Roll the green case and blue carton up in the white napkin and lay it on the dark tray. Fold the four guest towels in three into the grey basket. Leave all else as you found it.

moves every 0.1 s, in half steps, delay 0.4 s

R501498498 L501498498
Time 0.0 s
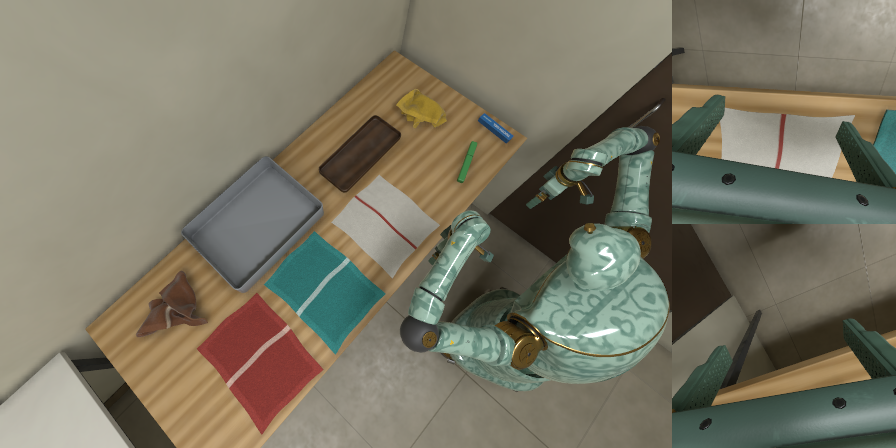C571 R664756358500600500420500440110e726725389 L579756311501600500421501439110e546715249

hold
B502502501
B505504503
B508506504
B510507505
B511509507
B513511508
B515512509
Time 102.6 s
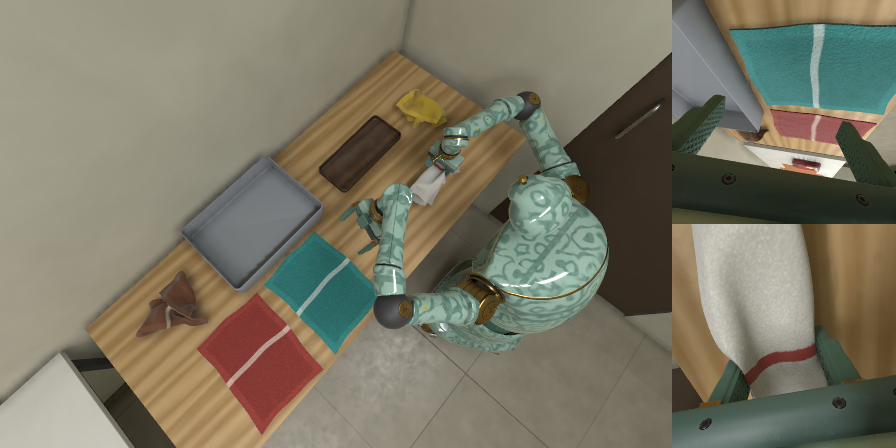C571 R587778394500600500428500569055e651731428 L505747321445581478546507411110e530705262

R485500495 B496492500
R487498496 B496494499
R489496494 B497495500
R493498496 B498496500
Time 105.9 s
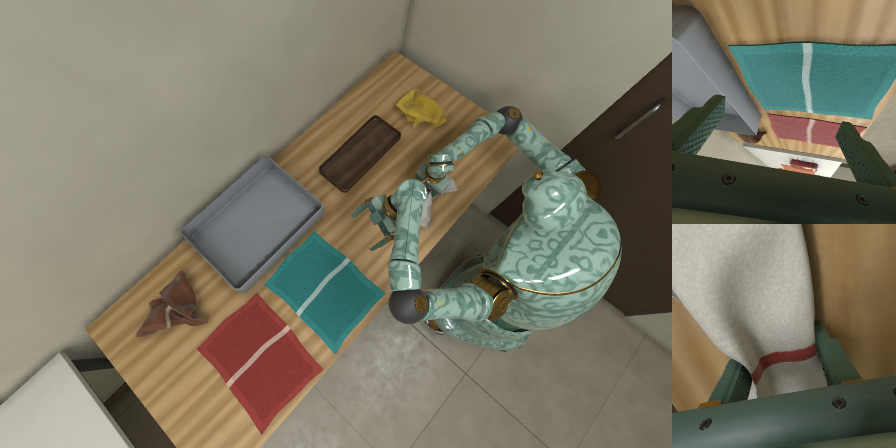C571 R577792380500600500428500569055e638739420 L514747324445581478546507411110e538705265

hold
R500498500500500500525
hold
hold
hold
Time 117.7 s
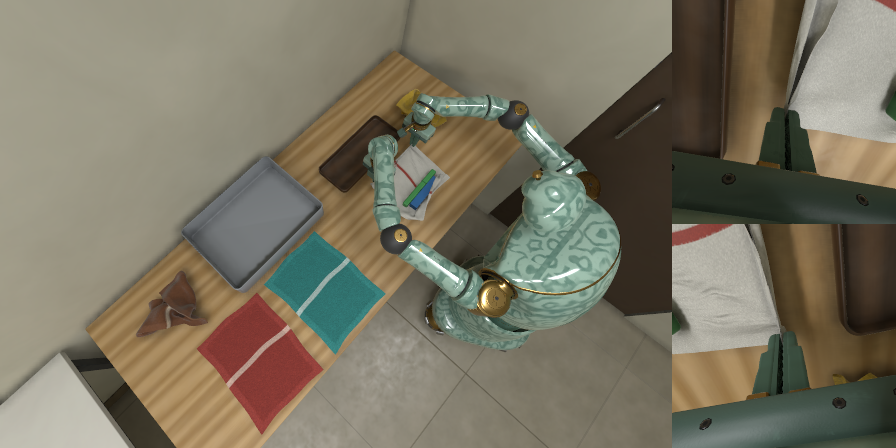C571 R567782426500600499427500568002e640732420 L529783386500600500572500431002e538734315

R496518507 L493516502
R499512504 L496512501
hold
hold
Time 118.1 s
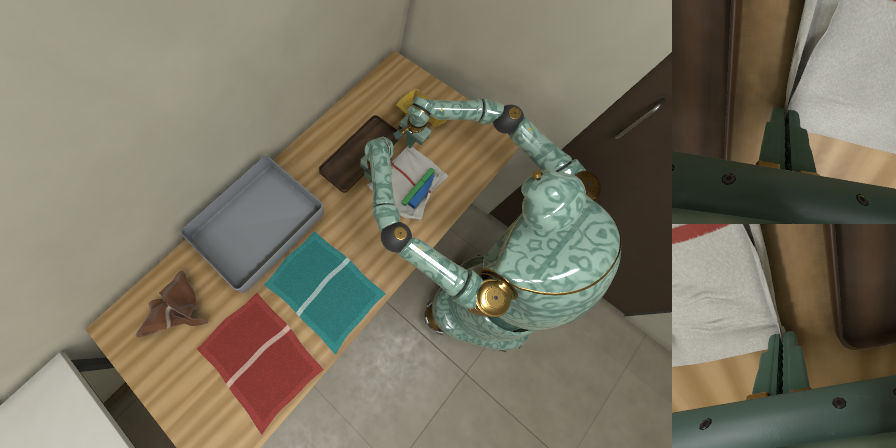C571 R565788428500600500427500569002e637736419 L527789388500600500572500431002e539738317

hold
hold
R504502501501500498522 L499502497500500500522
hold
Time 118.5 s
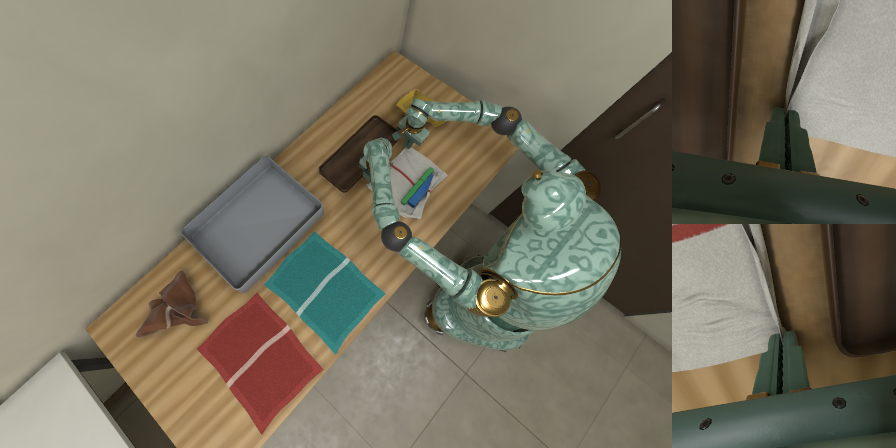C571 R564790429499600500427500569002e636737418 L526791389500600500572500431002e539739318

hold
hold
hold
R500498500
hold
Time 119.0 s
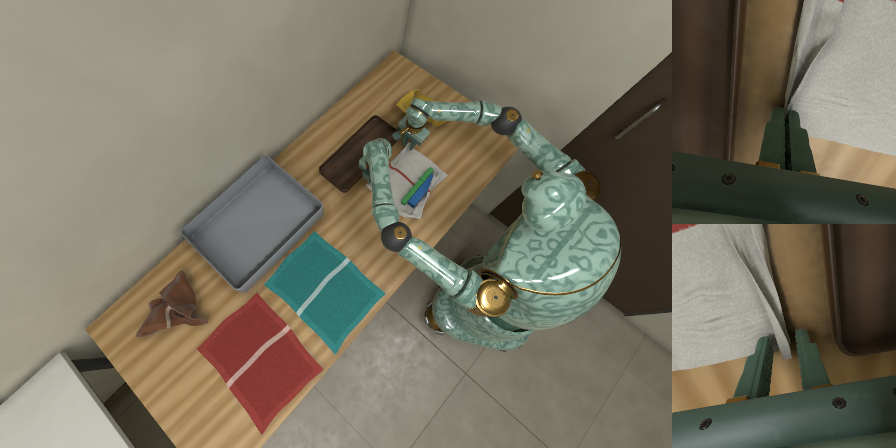C571 R564791429500600500427500568024e636737418 L526791388500600500572500431002e539739318

R501498498
hold
hold
hold
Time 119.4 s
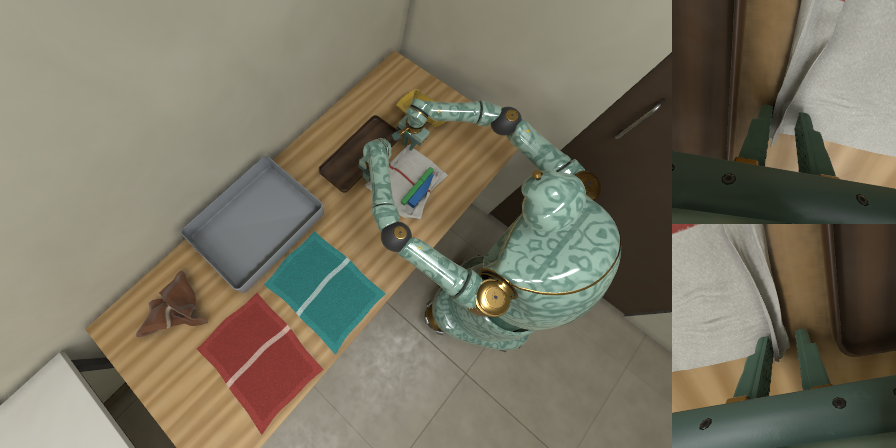C571 R564791429500600500427500569024e636737418 L526791388500600500572500431024e539739318

hold
R496498505 L497496503
R491496508 L491494508
R491490508 L491490508
R494482504 L494482504
R497466501 L498466499
R499454497502500501503 L497452495
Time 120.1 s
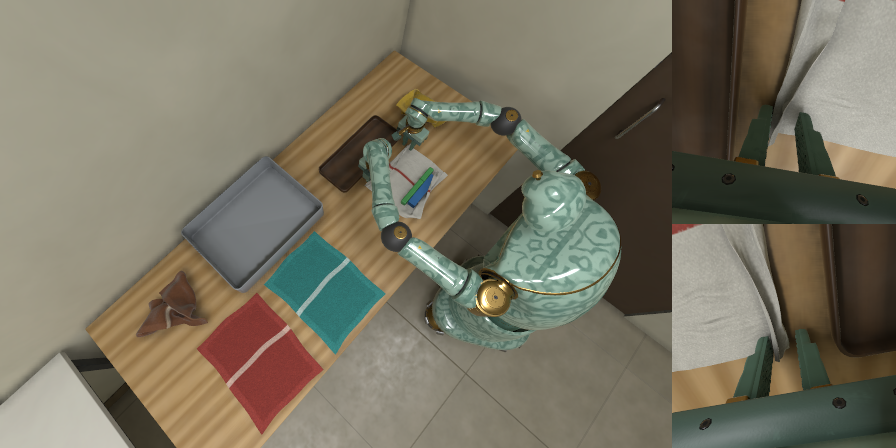C571 R564791429500600500427500569024e635737418 L525791389500600500573500431024e539739318

R499456489 L495452490
R503466478500502500511 L492460480500500500508
R509474454 L487468464
R514476431500500500514e523488518 L483472448500500500506e471490448
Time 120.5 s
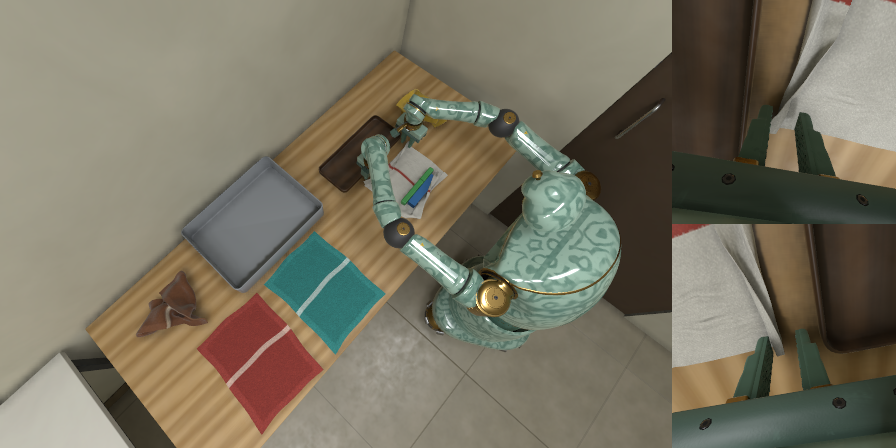C571 R562787431500600500427500569024e633736415 L524788390500600500572500431024e541737320

R520476414 L481474435e466492438
R522482406499500502509 L479476430e467492432
R523488404 L478480432
R525494409498500499507 L480484439
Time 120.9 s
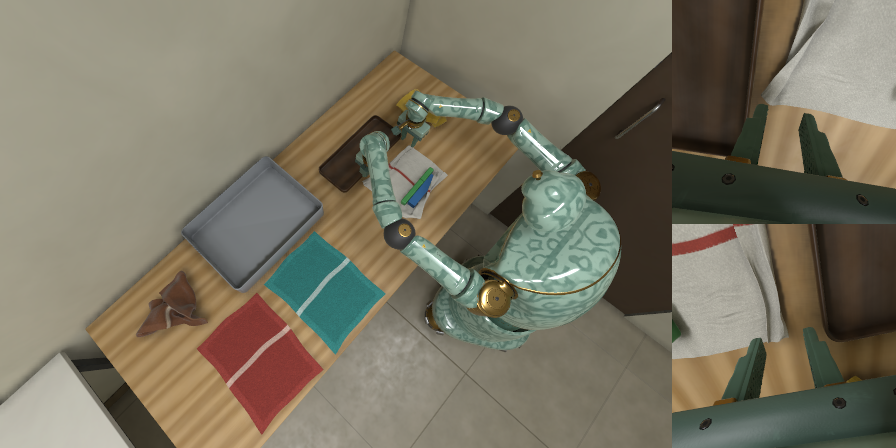C571 R563780426500600500428500569038e634731415 L522779386500600500572500431032e540732316

R526498416 L482486446
R524502421498500499506 L483486450498500499503
R526506422 L484488453
R527508425 L485490457
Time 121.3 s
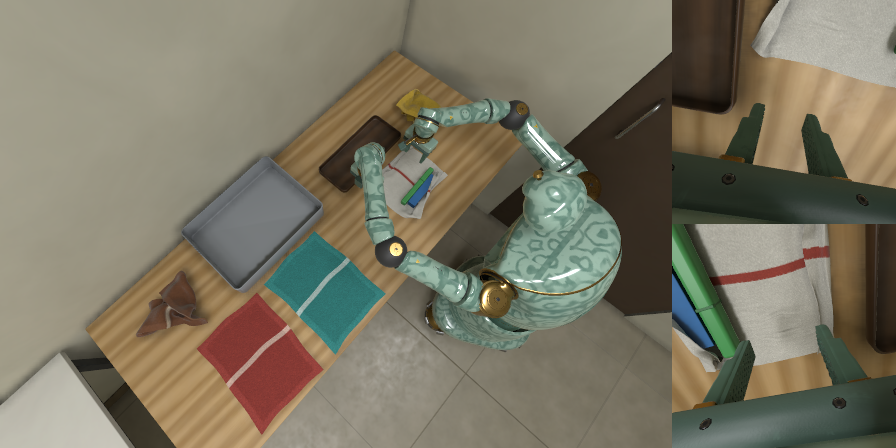C571 R567776407499600501428499569061e639729418 L517774372500600501572500431038e533730303

R522508440 L488494467
R516506459 L491496476
R509504480 L496496488
R504502493498500499503
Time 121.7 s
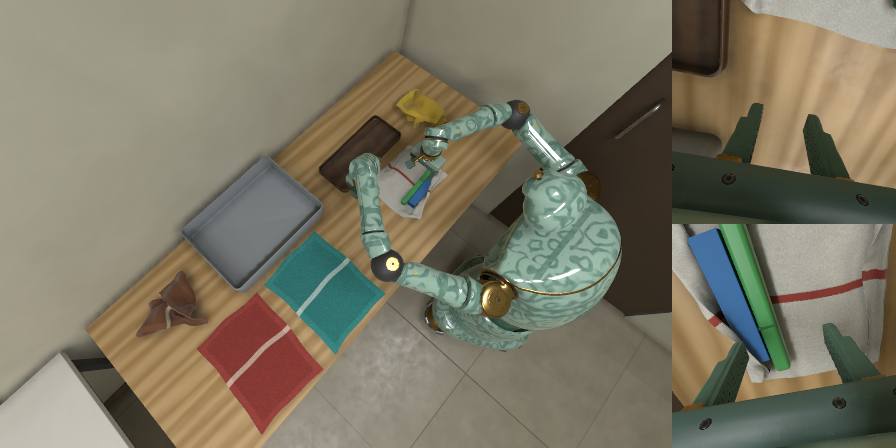C571 R572777390500600501428499569074e639729418 L513772361500600500572500431041e530729293

hold
hold
hold
hold
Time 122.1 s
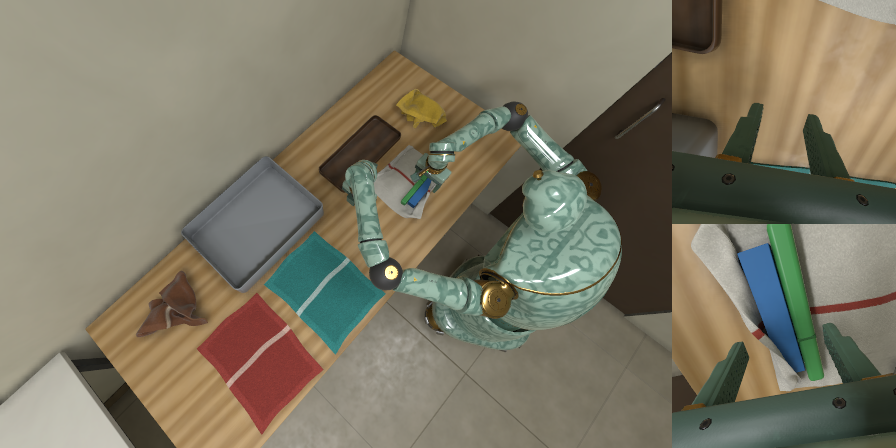C571 R575778381500600500428500569074e638730418 L511771356500600500572500431041e529728288

R492502493500498500494
R482508486500496500486
R473514479502494501500
R472518476502494501500
R480518483
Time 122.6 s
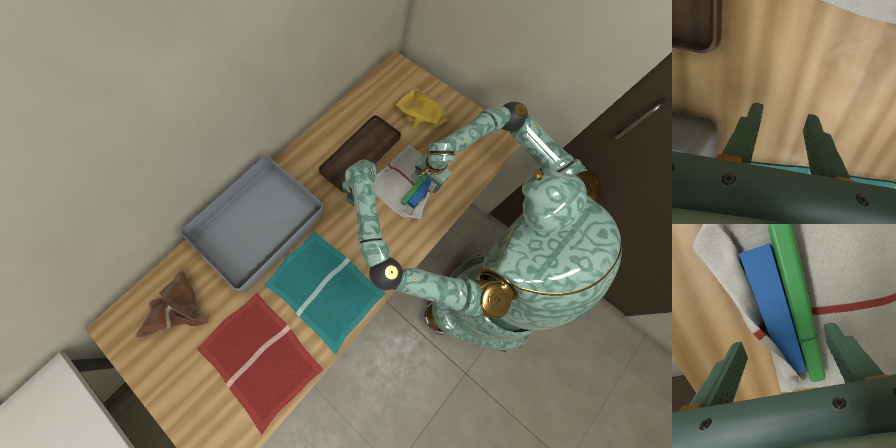C571 R575779381500600500427500569077e638731418 L511771356500600500572500431041e529728288

R490518491
R499520497
R501520498
R501520498
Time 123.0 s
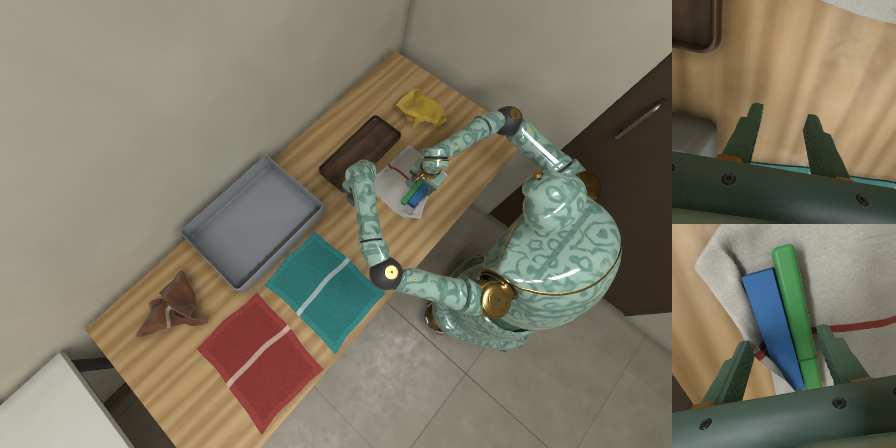C571 R570781377500600500425500566063e633732414 L511771356500600500572500431041e529728288

R501520498
R503520499
R502518501
R500514500
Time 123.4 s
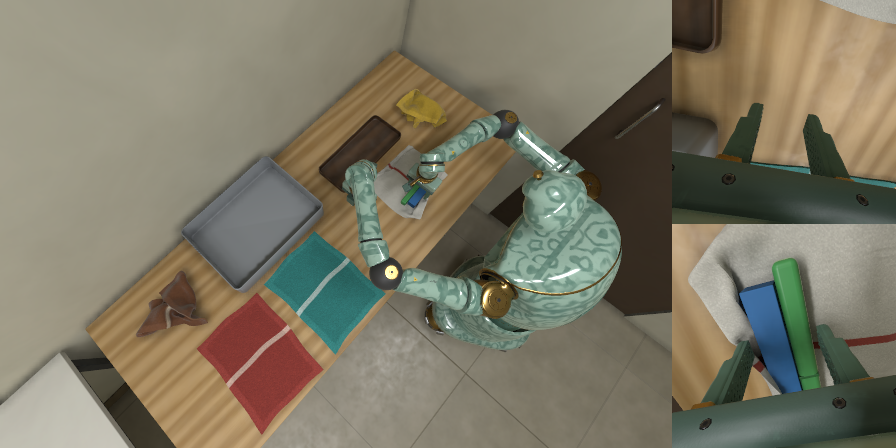C571 R569786376500600500425500566063e631734413 L511771356500600500572500431041e529728288

R500510500
hold
hold
hold
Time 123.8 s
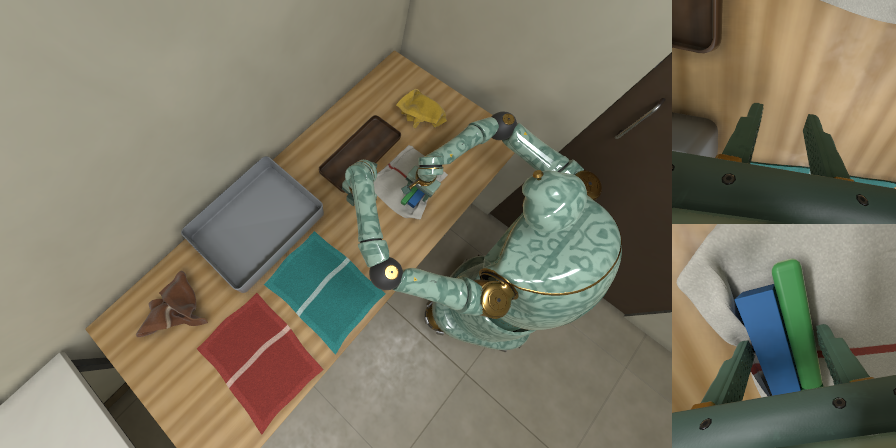C571 R569790376500600500425500566063e631737413 L511771356500600500572500431041e529728288

hold
hold
R500496500
R500492500
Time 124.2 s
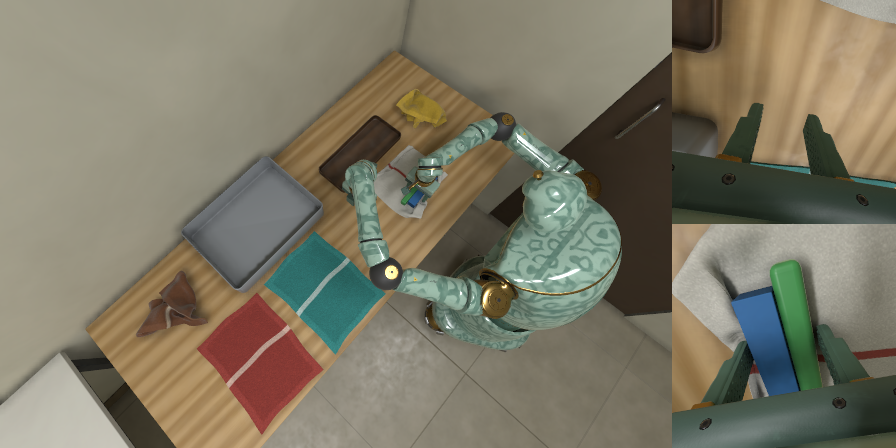C571 R569792376500600500425500566063e631738413 L511771356500600500572500431041e529728288

Re501508503
hold
hold
hold
hold
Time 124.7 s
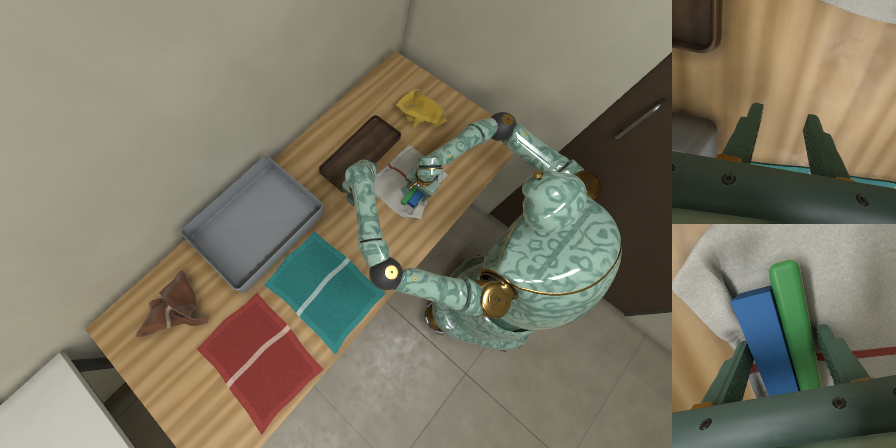C571 R569791376500600500425500566063e631738413 L511771356500600500572500431041e529728288

R500498500500498500497
R500498500500498500496
R503498499500500500497
hold
R501500498500500500497
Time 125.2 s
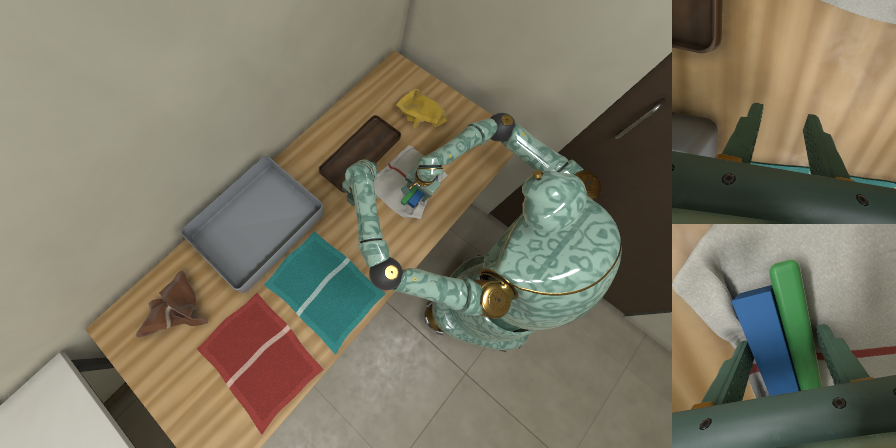C571 R569791376500600500425500566063e631739413 L511771356500600500572500431041e529728288

R500500500
R500500500500500500497
hold
hold
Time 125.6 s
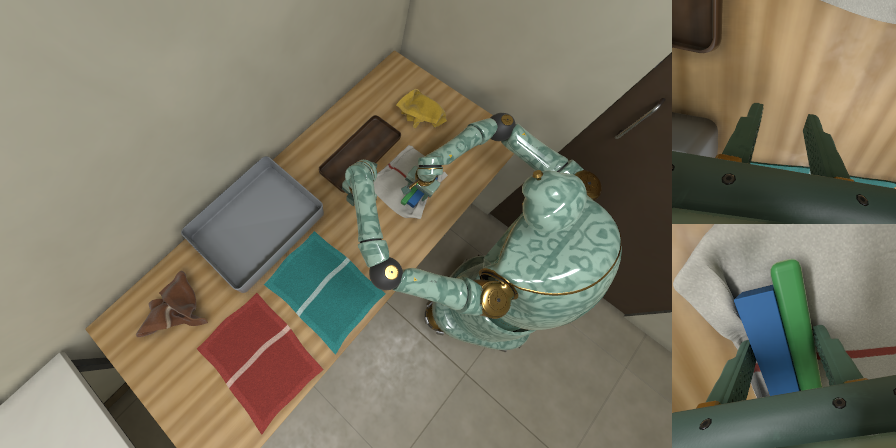C571 R569791376500600500425500566057e631739414 L511771356500600500572500431041e529728288

hold
hold
hold
hold
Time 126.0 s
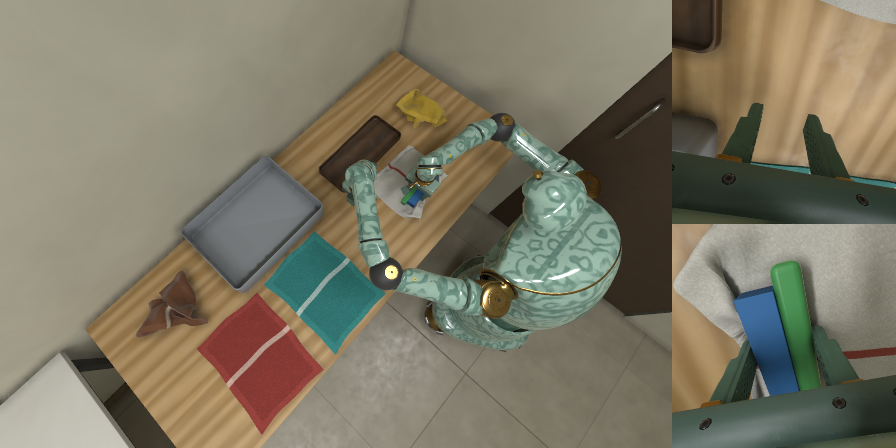C571 R569791377500600500424500566053e631739413 L511771356500600500572500431041e529728288

hold
hold
hold
hold
hold
hold
R503498499
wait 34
R500492500
R500486500
R497482501
R497484503
R494488506
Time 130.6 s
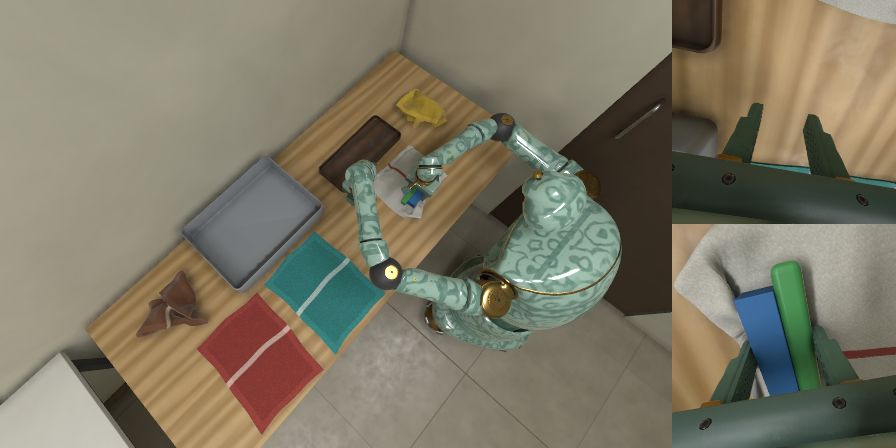C571 R569791376500600500424500566053e631739414 L511771356500600500572500431041e529728288

R491490510500502500500
R487492513
R485496514
R486498512
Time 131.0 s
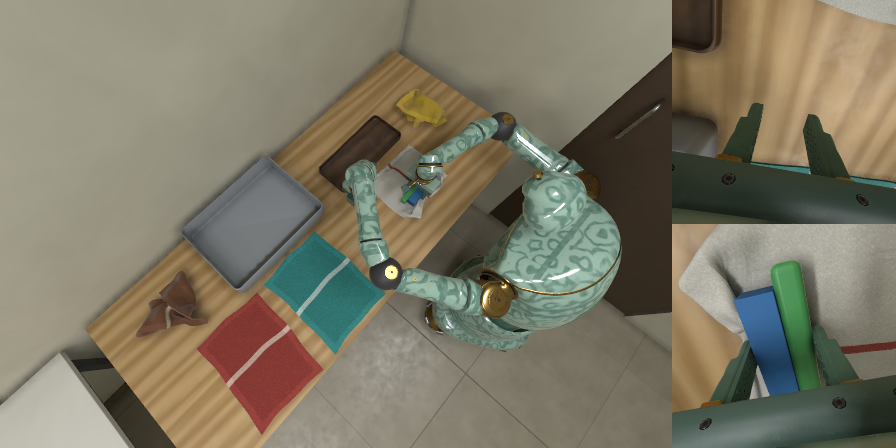C571 R568788377500600500425500566053e631737413 L511771356500600500572500431041e529728288

R489498509500502500500
hold
R499498502
hold
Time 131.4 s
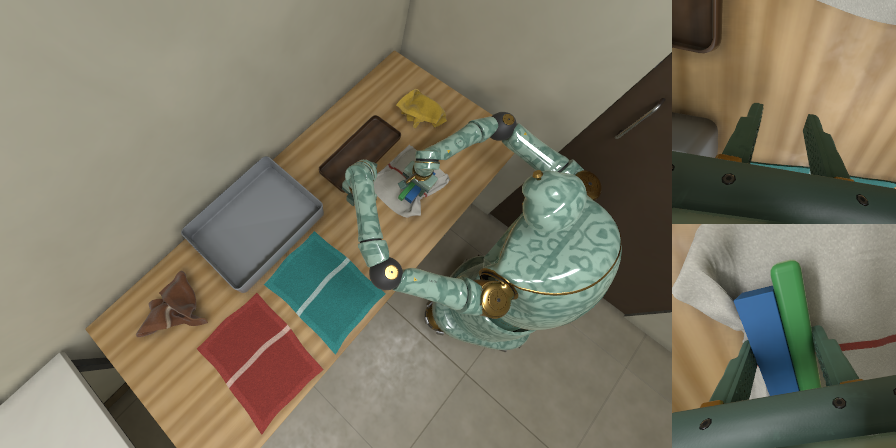C571 R566787380500600500425500566053e630736412 L511771356500600500572500431041e529728288

hold
hold
hold
hold
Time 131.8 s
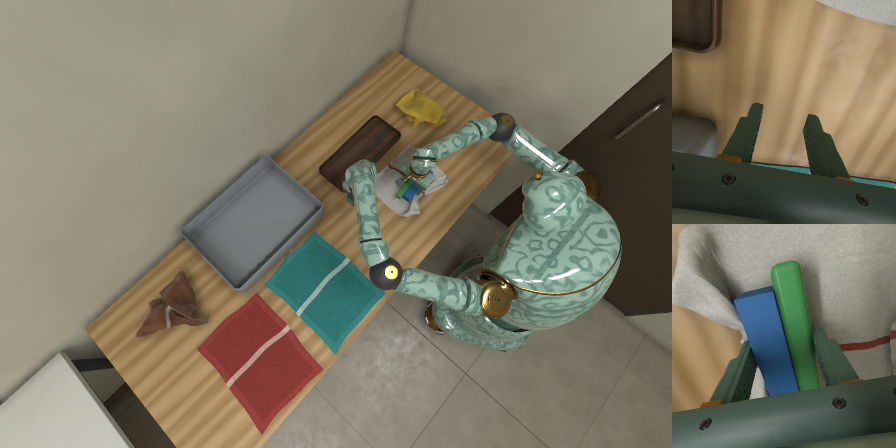C571 R564787381501600500426501567053e630736411 L511771356500600500572500431041e529728288

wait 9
R502502501
R502506501
R500512500
R501514498
R501512498
R500508500
hold
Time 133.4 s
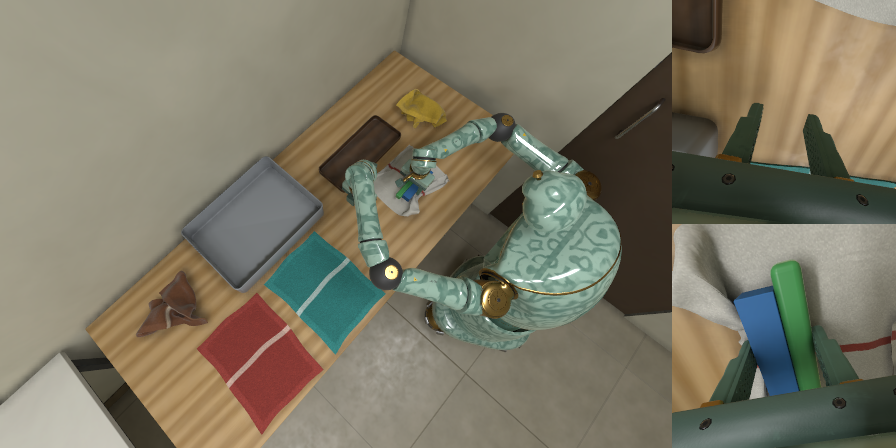C571 R564788381500600500426501567053e630736412 L511771356500600500572500431041e529728288

hold
R503498499
hold
hold
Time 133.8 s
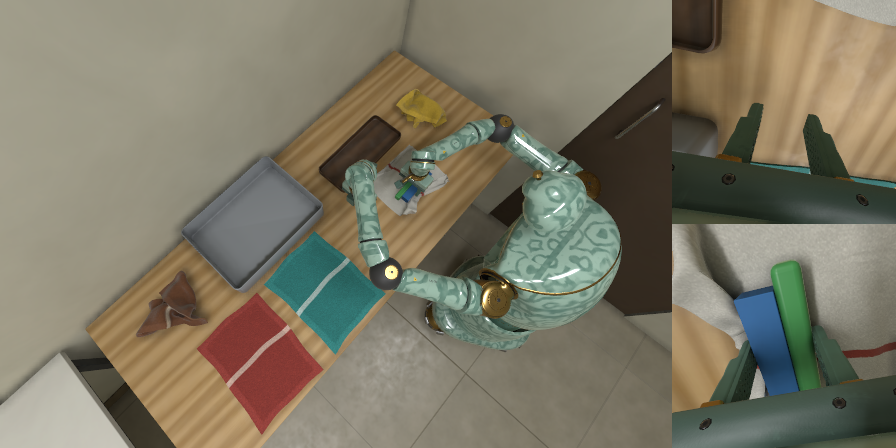C571 R564791381500600500426501567053e629738412 L511771356500600500572500431041e529728288

hold
R501498498502500501510
hold
hold
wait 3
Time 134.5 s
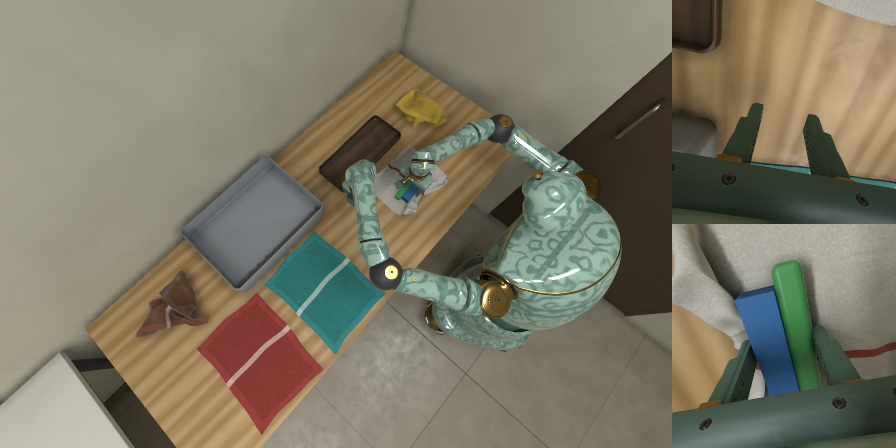C571 R564791381500600500426500567063e629738412 L511771356500600500572500431041e529728288

R502484501
R502470501
R500460500
R502464501
R508476507
R516490516
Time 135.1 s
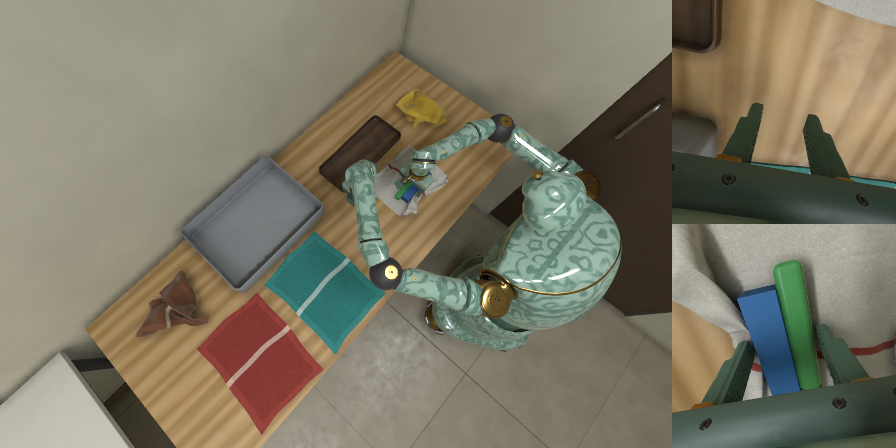C571 R564789381500600500426500567063e629737411 L511771356500600500572500431041e529728288

R527496528
R535498535
R533498534
R527500526
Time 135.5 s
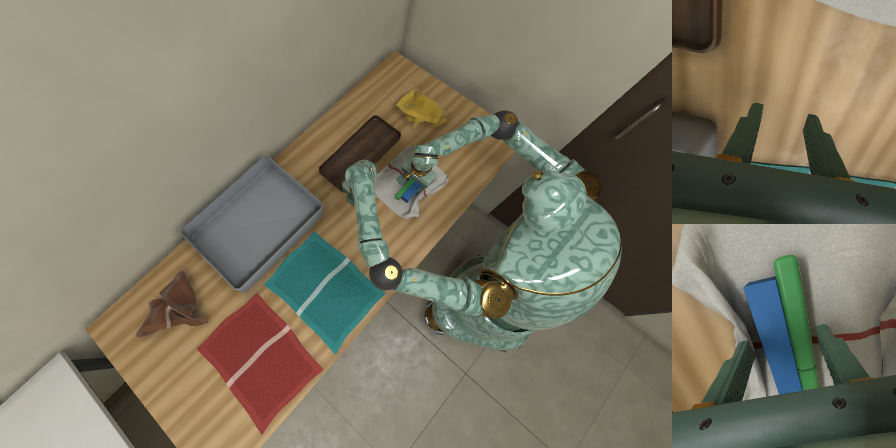C571 R565783382500600501426500567063e630733411 L511771356500600500572500431041e529728288

R515500513
hold
hold
R503500503
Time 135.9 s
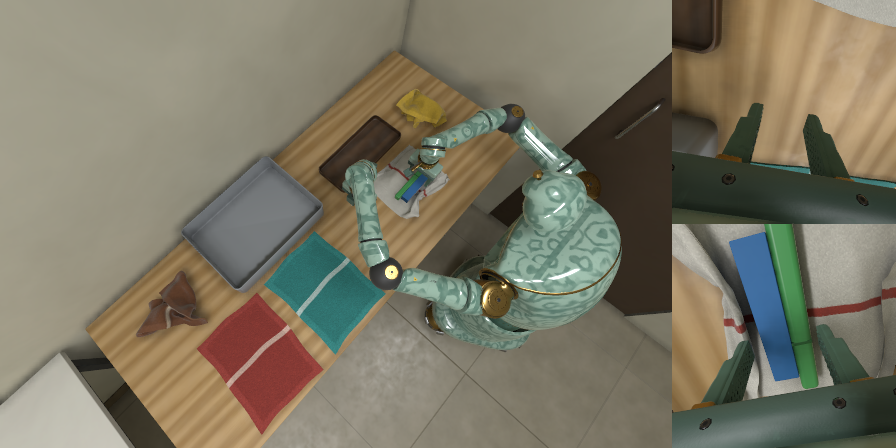C571 R571783389500600500426500567063e637733418 L511771356500600500572500431041e529728288

R506504506500500500497
R506510506
R504514506
R503516503
R502518501
